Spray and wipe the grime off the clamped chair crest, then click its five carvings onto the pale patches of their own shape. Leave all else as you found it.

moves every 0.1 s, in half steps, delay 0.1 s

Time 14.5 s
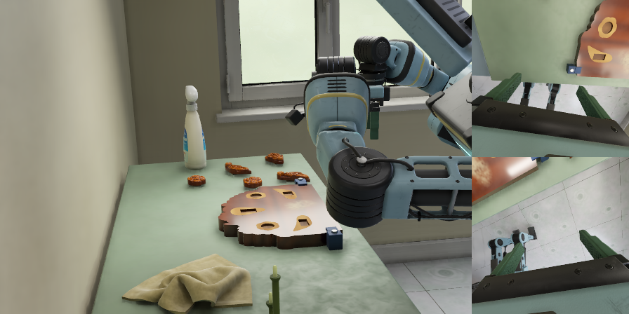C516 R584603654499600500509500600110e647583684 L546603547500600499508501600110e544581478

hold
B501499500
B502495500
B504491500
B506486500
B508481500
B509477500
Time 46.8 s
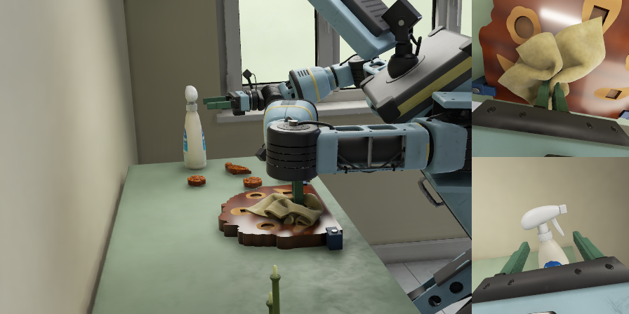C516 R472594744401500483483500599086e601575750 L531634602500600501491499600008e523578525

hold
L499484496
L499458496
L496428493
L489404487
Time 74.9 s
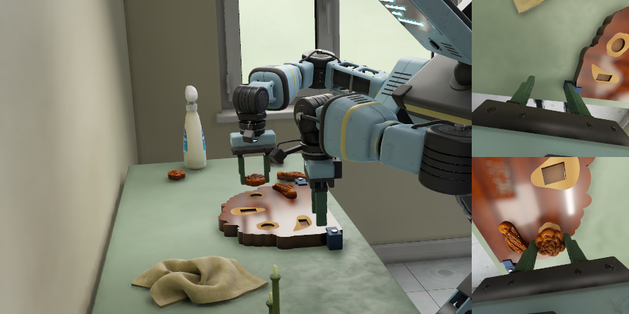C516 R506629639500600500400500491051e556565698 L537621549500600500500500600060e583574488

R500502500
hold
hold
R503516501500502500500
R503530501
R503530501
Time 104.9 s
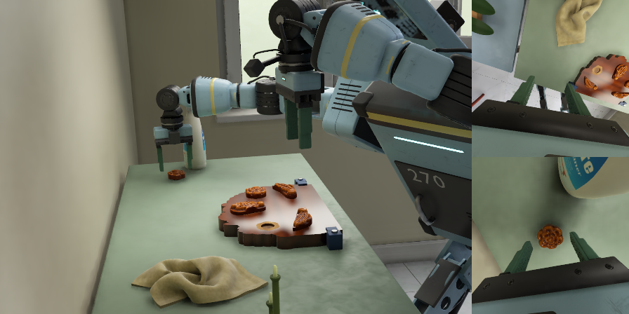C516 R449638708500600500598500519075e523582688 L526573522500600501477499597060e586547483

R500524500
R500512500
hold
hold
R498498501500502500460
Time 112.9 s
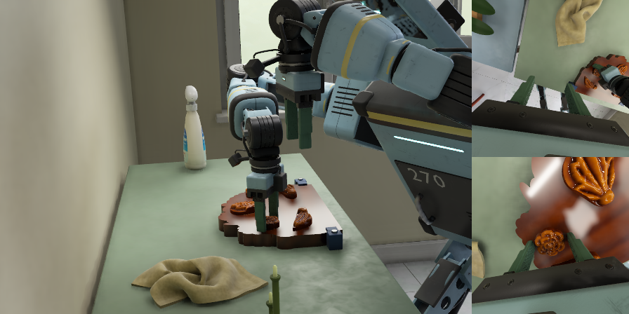C516 R512637585500600500542500591065e504568660 L526573522500600501477499597060e586547483

R500480500e502502506
R500458500
R500444500
R500438500
R500448500
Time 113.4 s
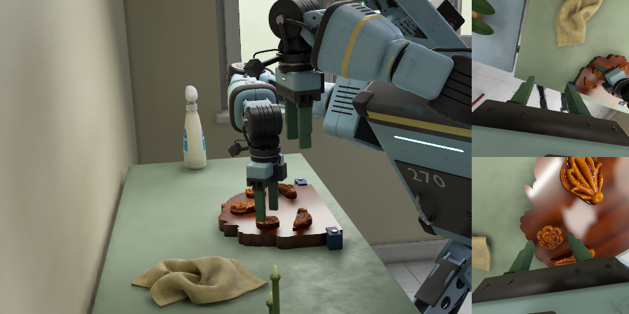C516 R512629585500600500542500591065e505567662 L526573522500600501477499597060e586547483

R500464500
R500482500
hold
hold
hold
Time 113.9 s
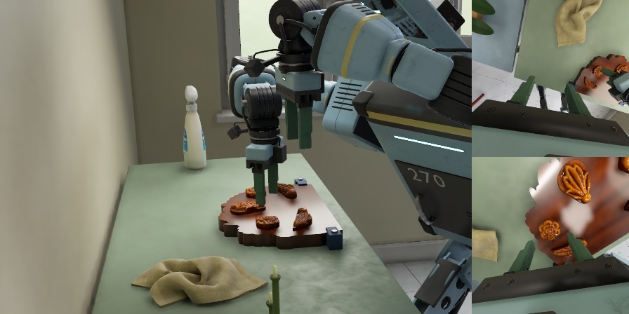C516 R512621585500600500542500591065e506563662 L526573522500600501477499597060e586547483

hold
hold
hold
hold
hold
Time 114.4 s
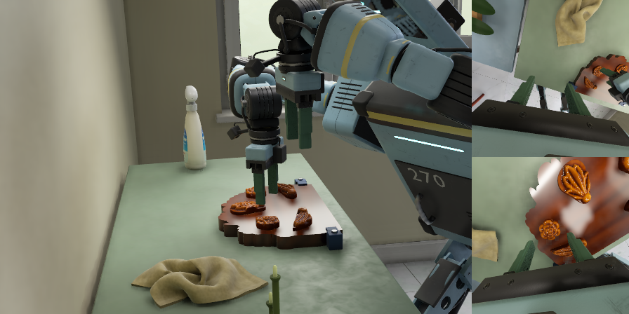C516 R512621585500600500542500591065e506563662 L526573522500600501477499597060e586547483

hold
hold
hold
hold
hold
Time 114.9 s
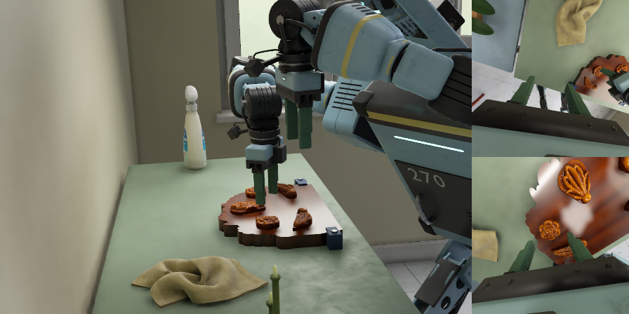C516 R512621585500600500542500591065e506563662 L526573522500600501477499597060e586547483

done
